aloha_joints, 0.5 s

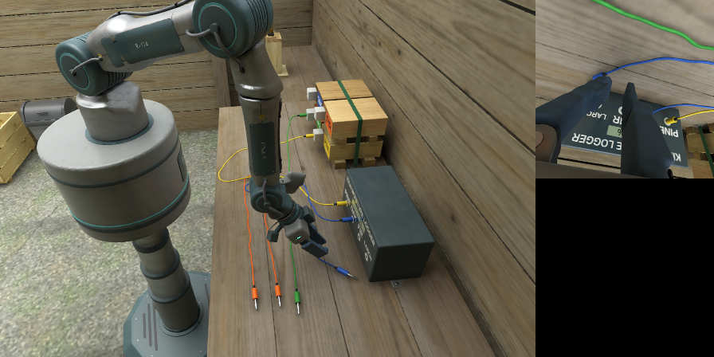R joints 44 66 114 -32 -34 0, 476 -330 64, 54 -12 -83, 21 98 0, 22. Torso joints 410. Camera 191 -873 810, 20 74 -65, 95 -30 -4
[0.768, 1.148, 1.986, -0.554, -0.587, 0.002, 0.24, 0.410]

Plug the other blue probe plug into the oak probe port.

[0.747, 1.176, 1.993, -0.388, -0.698, 0.019, 0.24, 0.410]
